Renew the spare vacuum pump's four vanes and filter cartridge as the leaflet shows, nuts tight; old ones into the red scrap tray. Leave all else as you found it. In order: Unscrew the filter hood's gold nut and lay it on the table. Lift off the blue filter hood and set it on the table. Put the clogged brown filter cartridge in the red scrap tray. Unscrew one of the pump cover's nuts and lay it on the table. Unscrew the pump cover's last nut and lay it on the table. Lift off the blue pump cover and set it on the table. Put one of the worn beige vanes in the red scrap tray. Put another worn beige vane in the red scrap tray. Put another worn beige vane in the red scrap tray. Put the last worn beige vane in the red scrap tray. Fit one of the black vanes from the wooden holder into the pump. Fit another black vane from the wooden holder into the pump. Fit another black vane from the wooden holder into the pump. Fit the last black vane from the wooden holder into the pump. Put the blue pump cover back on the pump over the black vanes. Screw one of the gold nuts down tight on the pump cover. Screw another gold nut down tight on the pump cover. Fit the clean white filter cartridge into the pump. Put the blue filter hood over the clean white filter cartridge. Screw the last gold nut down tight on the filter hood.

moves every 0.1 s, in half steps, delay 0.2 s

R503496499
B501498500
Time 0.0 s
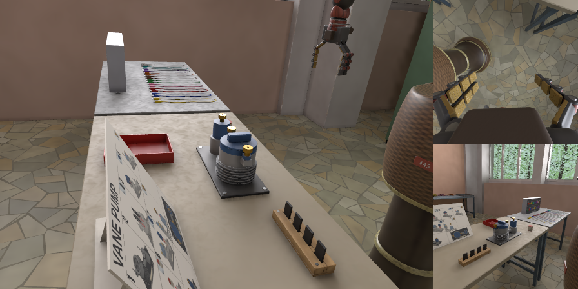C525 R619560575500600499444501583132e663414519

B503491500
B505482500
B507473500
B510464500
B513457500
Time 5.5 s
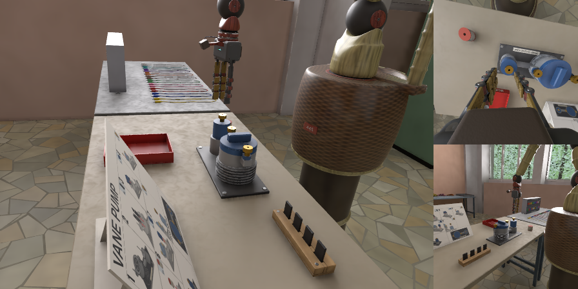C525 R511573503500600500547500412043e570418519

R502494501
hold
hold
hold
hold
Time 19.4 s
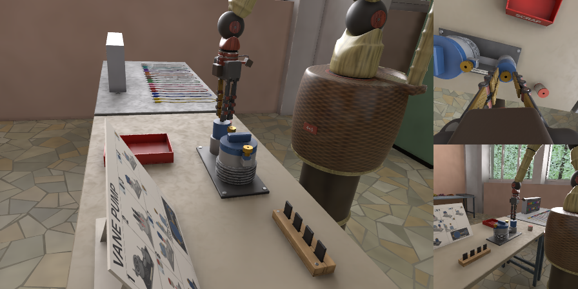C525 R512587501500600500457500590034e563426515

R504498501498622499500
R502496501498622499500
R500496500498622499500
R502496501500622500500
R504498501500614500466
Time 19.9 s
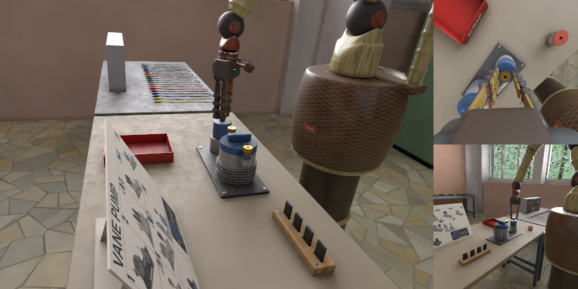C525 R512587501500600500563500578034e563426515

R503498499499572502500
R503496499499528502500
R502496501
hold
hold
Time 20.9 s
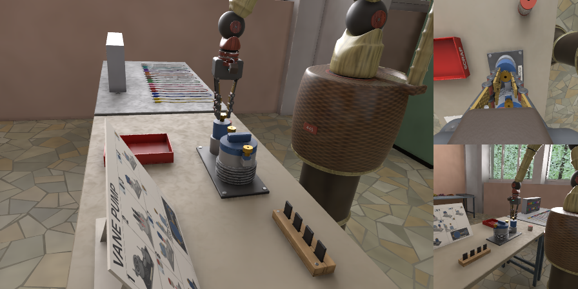C525 R512587501500600500597500526024e564426515

R502498501503378499500
R502498501502378501500
R502498501502376501500
R502498501502376501500
R503498499502378501500
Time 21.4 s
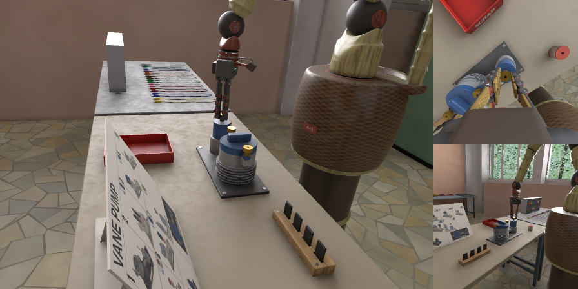C525 R512587501500600500521500598024e564426516

R504498500502378501500
R504498500502378501500
R504498500502378501500
R504498500502376501500
R504498500502376501500
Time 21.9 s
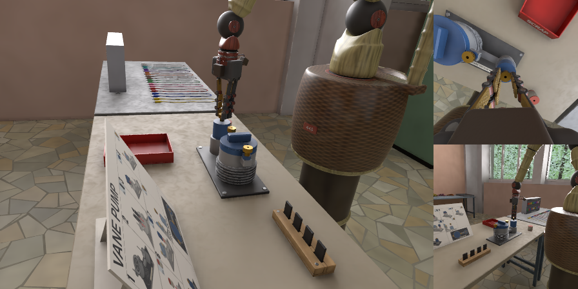C525 R512587501500600499428501569024e563426516

R504498500501378503500
R506498500501378503500
R506498500501376503500
R506498500502376501500
R506498500502378501500
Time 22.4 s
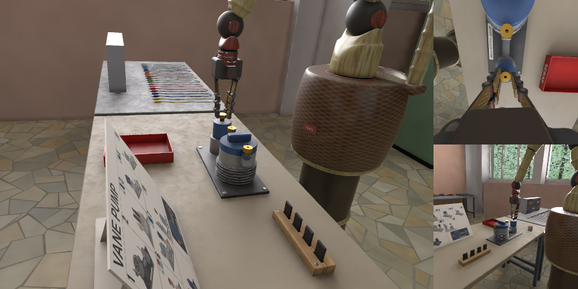C525 R512587501500600500411500455024e564426516

R506498502500378500500
R506498502500386500510
R506498502502428501500
R506498502500472500500
R506498502500494500500
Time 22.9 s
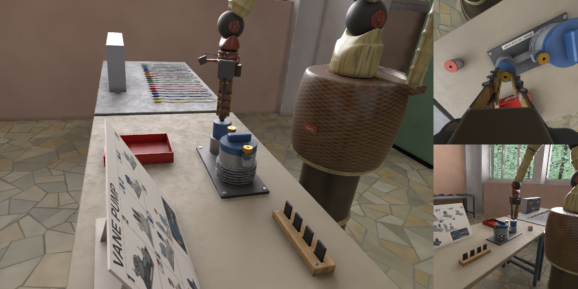C525 R512587501500600500496500400024e564426516

hold
hold
hold
hold
hold
R502498501500550500500
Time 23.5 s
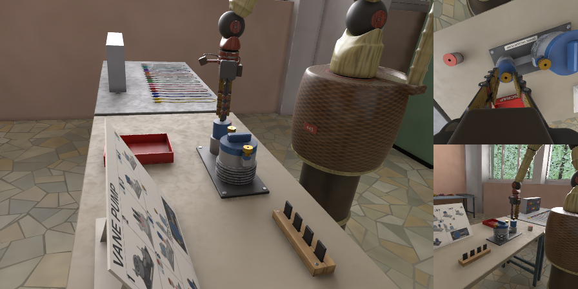C525 R512587501500600500502500400034e564426516

R502498501500600500500
R502498501498622499500
R502496501498622499500
R502496501500622500500
R502496501500622500500
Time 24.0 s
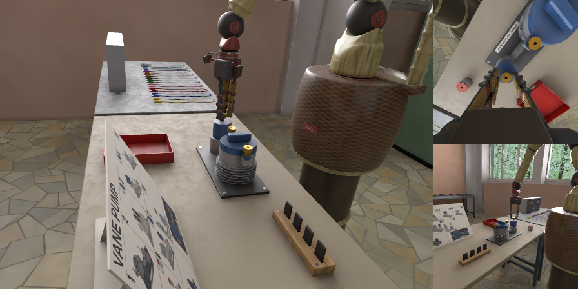C525 R512587501500600500438500422034e564427516

R502498501500624500500
R502498501500624500500
R502496501500622500500
R502496501499622502500
R502496501499622502500
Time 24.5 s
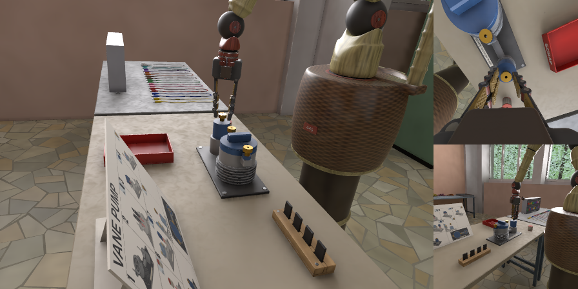C525 R512587501500600500401500512034e564427515

R504498501498622499500
R502498501498622499500
R502498501498622499500
R502496501500622500500
R502496501500622500500
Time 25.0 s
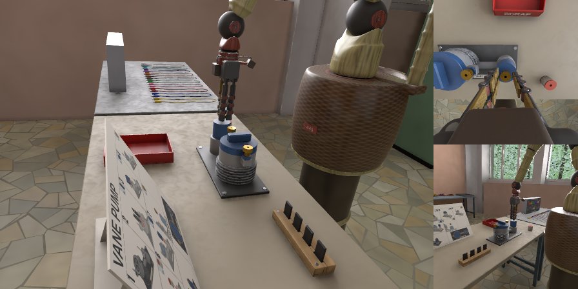C525 R512587501500600500478500598034e564427516

R503496499497622501500
R503498499497622501500
R504496501500622500500
R502496501500622500500
R502496501498622499500
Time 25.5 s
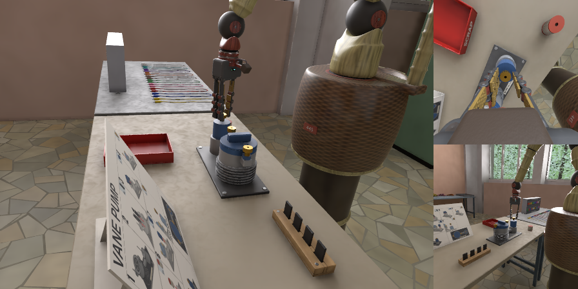C525 R512587501500600500579500562034e564427516

R502498501498614499466
R502498501500572500500
R502498501500528500500
hold
R502496501
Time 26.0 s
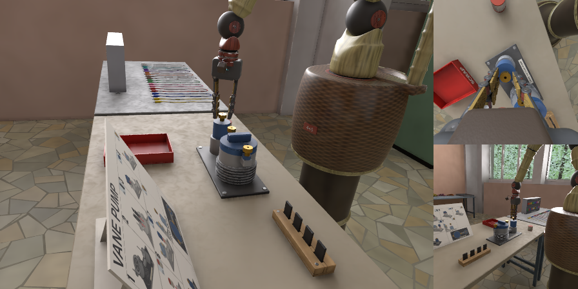C525 R512587501500600500598500479034e564427516

hold
hold
hold
hold
R504496500500450500500
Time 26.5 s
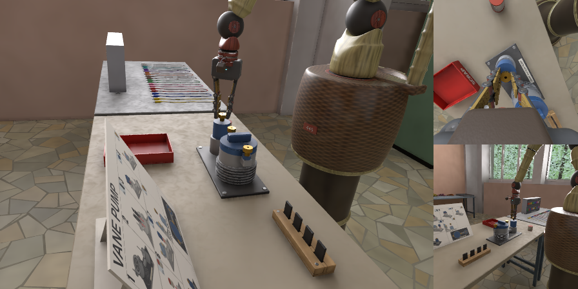C525 R512587501500600500598500478024e564427516

R504496500502400501500
R504496500502378501500
R504496500500378500500
R504496501500376500500
R504496501502376501500
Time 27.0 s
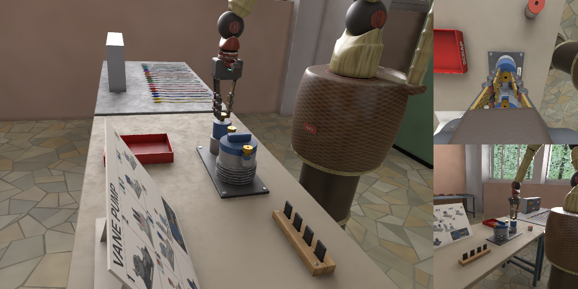C525 R512587501500600500590500545024e564427516

R504496500502376501500
R504496500500376500500
R504496501500376500500
R504498501502376501500
R504498501502376501500
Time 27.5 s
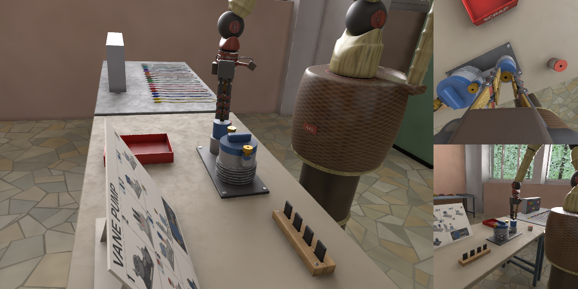C525 R512587501500600500498500600024e564427516

R504498501502378501500
R504498501502378501500
R504498501502376501500
R504498501502376501500
R504498501502378501500
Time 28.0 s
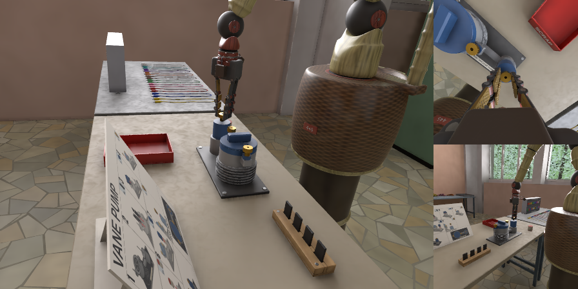C525 R512587501500600499414501552024e564427516

R504498501501378503500
R504498501501378503500
R504498501501378503500
R504498501501376503500
R502498501502376501500
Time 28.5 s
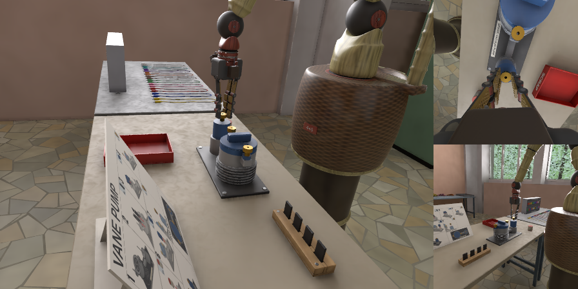C525 R512587501500600500423500436024e564427516

R502496501502386501500
R502492501500428500500
R502488501
R502488501500496500500
hold
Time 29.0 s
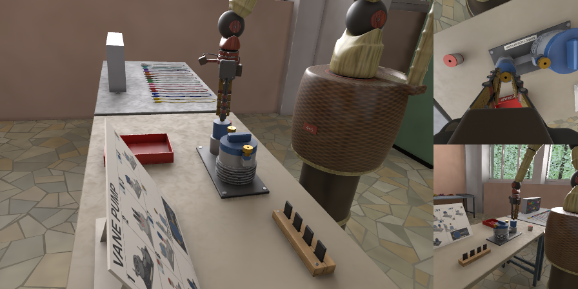C525 R512586501500600500501500400024e564426516

hold
hold
R501474503500510500500
R502456511500524500500
R495458547500552500500
R487480583500578500500
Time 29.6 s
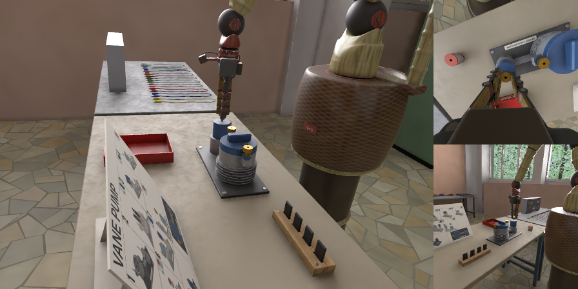C525 R512584501500600500499500400024e566425516

R479514597498592499500
R479550593500596500500
R485586571502598501500
R491604546502598501500
R498612527502598501500
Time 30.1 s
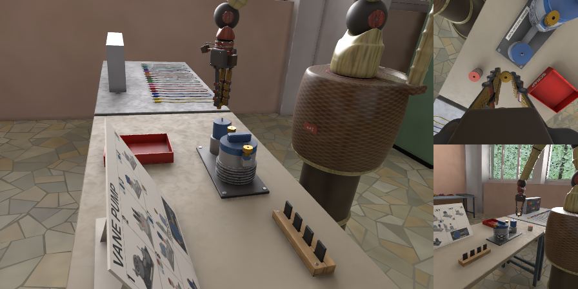C525 R508584520501600499436499423024e564425527

R500610517501592503500
R503594510501564503500
R503570503501532503500
R503546499501512503500
R503530499
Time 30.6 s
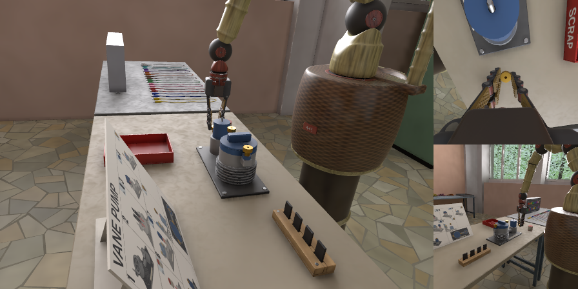C525 R507612528501600500400501493024e547445530

hold
R503502499
hold
hold
R504500500498500499519
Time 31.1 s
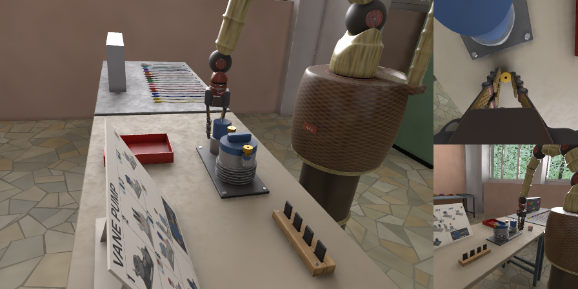C525 R507619528500600500400500498024e543451530

hold
R504500500500500500500
hold
hold
hold
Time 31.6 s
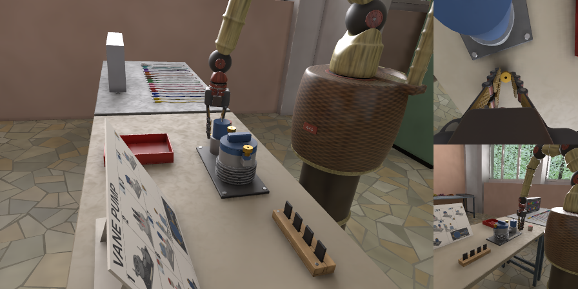C525 R506619528500600500400500499024e543451530

hold
hold
R502482501500502500500
R502460501500506500500
R501430498500520500537
